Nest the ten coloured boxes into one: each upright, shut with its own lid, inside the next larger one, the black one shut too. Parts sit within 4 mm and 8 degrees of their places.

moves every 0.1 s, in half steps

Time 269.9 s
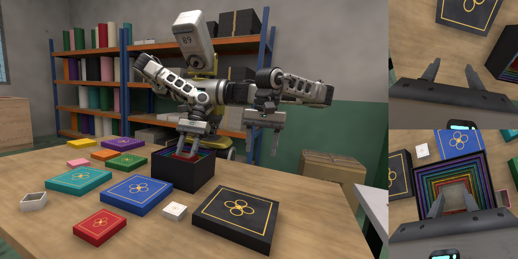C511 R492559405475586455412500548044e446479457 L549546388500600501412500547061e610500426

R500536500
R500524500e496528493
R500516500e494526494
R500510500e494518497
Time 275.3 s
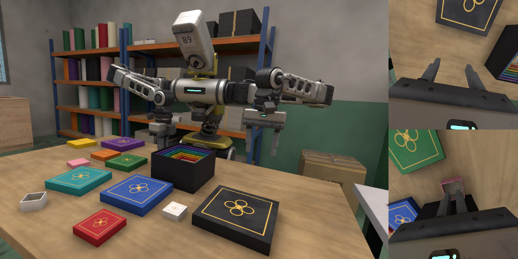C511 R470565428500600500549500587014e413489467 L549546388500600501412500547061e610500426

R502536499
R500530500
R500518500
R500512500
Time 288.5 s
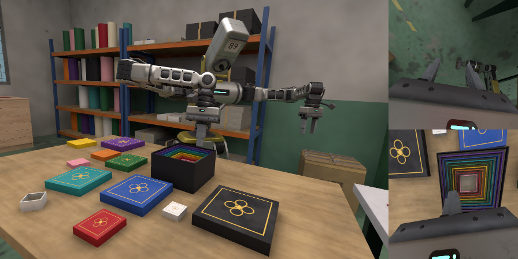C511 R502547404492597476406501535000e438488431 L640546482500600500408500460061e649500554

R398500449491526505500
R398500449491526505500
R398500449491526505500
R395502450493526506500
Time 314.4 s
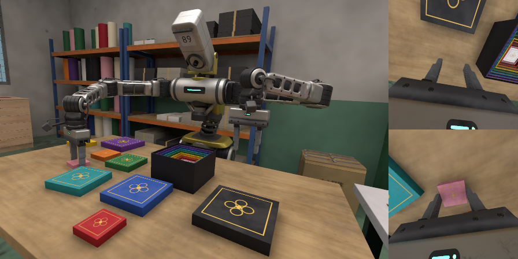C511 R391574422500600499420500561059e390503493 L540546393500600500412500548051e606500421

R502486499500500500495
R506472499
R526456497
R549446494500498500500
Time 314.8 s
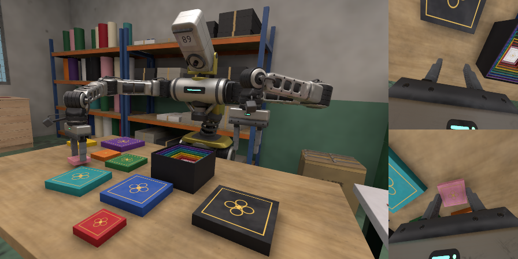C511 R393568422500600499421500561059e390500493 L540546393500600500412500548051e606500421

R574448489500496500500
R588456486502496499500e516470475
R597464486502496499500 Le500500500
R601466484500496500500
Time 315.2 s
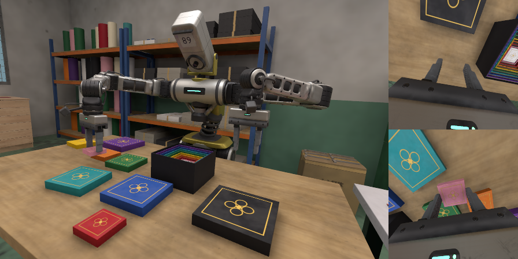C511 R408560420500600500419500559059e393494489 L540546393500600500412500548051e606500421

R605468484500494500500
R605472484
R605472484499496498500
R605472484499494498500
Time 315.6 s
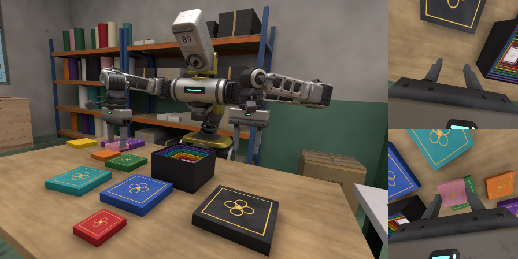C511 R433552416500600500417500556059e400491480 L540546393500600500412500548051e606500421

R605472484500494500500
R605472484500496500500
R605472484499496498500
R603472485499494498500
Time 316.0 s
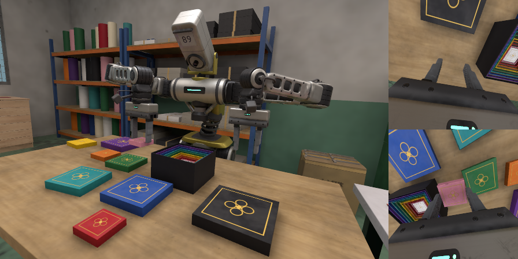C511 R456546412500600499415500553059e411488469 L540546393500600500412500548051e606500421

R603472485500494500500
R605472484500496500500
R605476484500496500500
R601484484500496500500
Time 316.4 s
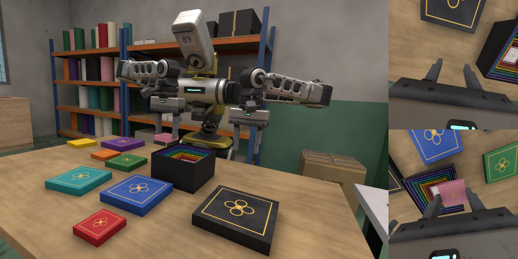C511 R479540409500600500413500549059e428485460 L540546393500600500412500548051e606500421

R584516486499496498500
R561550492499496498500
R532564496
R511558499
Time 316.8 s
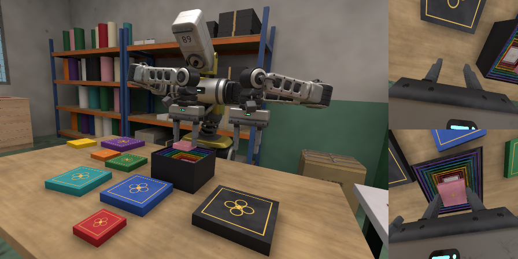C511 R492546407500600500412500547059e439489456 L540546393500600500412500548051e606500421

R502540499
R499524498
R500512500
R500508500
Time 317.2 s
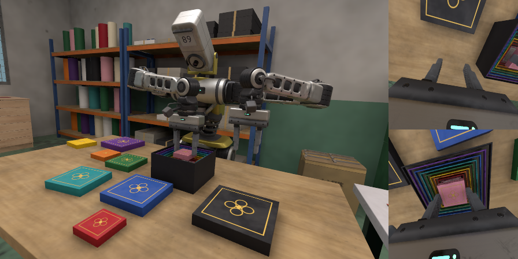C511 R493554407500600500412500547059e439493455 L540546393500600500412500548051e606500421

hold
R500502500
hold
hold
hold
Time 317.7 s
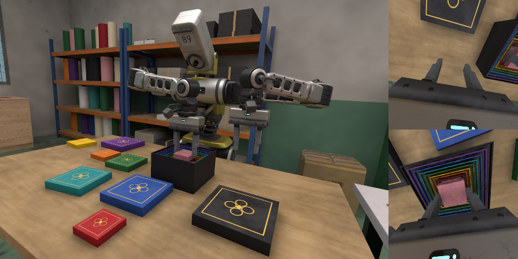C511 R493555407500600500412500547059e439493455 L540546393500600500412500548051e606500421

R497510499
R497520499
R500522500
R500518500
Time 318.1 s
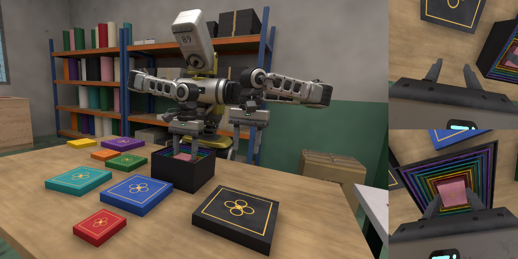C511 R492559407500600500412500547059e439495455 L540546393500600500412500548051e606500421

R500512500
R500506500500498500500
hold
R500502500
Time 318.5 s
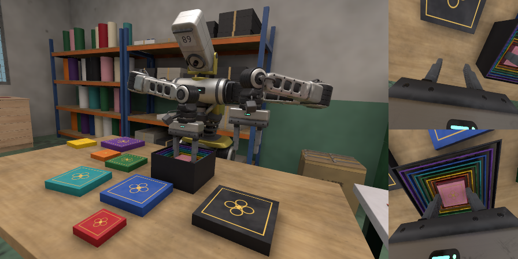C511 R492560407500600500411500546059e439496455 L540546393500600500412500548051e606500421

hold
hold
R500500500500500500510
R500500500500500500506
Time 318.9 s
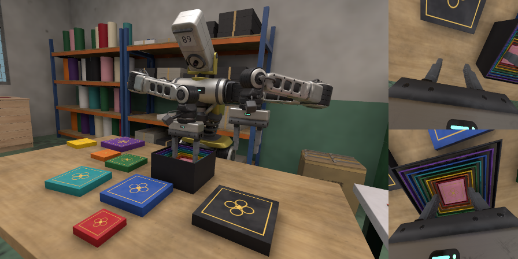C511 R492560407500600500411500546069e439496455 L540546393500600500412500548051e606500421

hold
hold
hold
hold
R500486500
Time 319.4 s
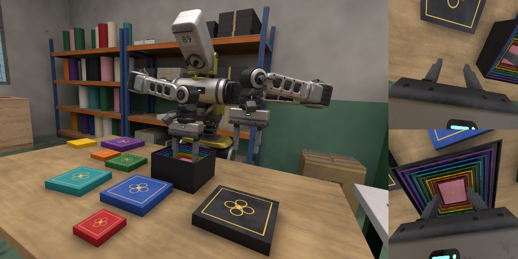C511 R492560407500600500411500546065e439496455 L540546393500600500412500548051e606500421

R498470501 L499498498500500500538
R492446511 L493490495498500501500
R483434523 L483484489496500502500
R464450551500502500500 L455486472491500505500
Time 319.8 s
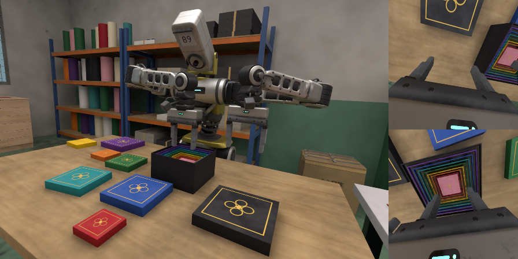C511 R490548410500600499411501547065e436490457 L537544391499600498412500548089e604500420

R446476577e417468536 L429496454486500508500
R435492590 L410506444482500510500e439500451
R434496593 L404512441481498508500e430500451
R437498594503502501500 L400516438480498509500e427504458
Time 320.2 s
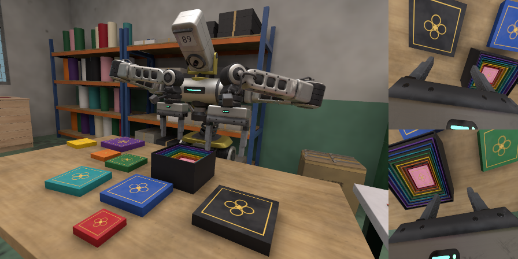C511 R476546429500600499412501547065e417485466 L518545379493599486412501547089e592500410

R436500592 L400520438481498511500e427506462
R440498587 L402518437481500511500
R447498579 L402516437479500511500
R463498557 L402518437479498511500
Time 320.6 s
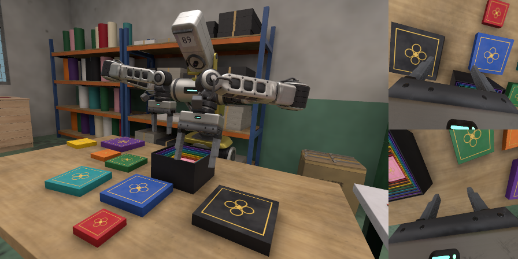C511 R465546447500600499412500548065e402484479 L497549366486595472411501546089e575502403

R475500534 L402520437481498511500
R488500516 L402518437481500511500
L402518437478500510500e416508491
L402518437478498510500
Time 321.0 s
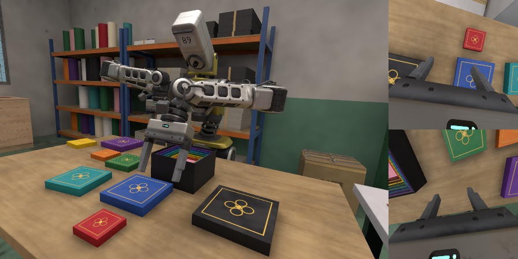C511 R462546450500600500412500548065e399484483 L476553353480589459411501545089e557504400

L402518437481498511500
L404526441481500511500
L412530443481500511500
L430536456484500509500
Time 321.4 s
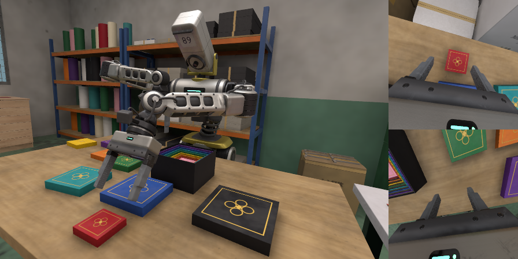C511 R462546450500600500412500548065e399484483 L456558341474581448411500545089e536509402

L451536469489500504500
L474530482492500502500
L491522491
L500516496
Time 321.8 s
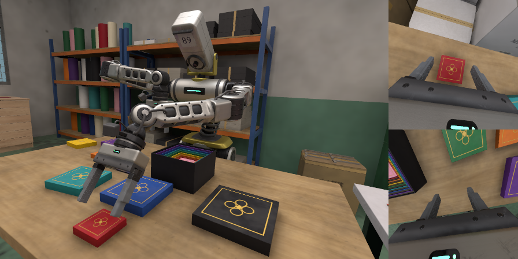C511 R462546450500600500412500548065e399484483 L451564338473579445411501545089e527513406

hold
L500504500
hold
hold
L500502500
